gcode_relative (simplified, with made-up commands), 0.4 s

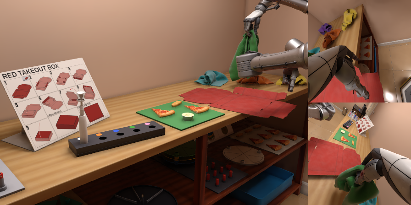R 735 -281 1211, 0 -1 -100, 30 95 -1, 0, tips 19 47 121, 18 62 127, 7 48 68, -11 46 60. L 441 -218 957, -11 18 -98, -52 83 21, 73, tips 9 10 133, 16 -111 135, 7 -47 80, -11 -43 72. Base. Camera -224 1346 1360, 71 -64 -30, -67 -74 0

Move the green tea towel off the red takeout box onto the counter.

T1 G91 G1 X0.4 Y0.0 Z-0.2
T2 G91 G1 X60.9 Y-0.8 Z-14.1 A-1.7 B-1.0 C0.5 S72.6
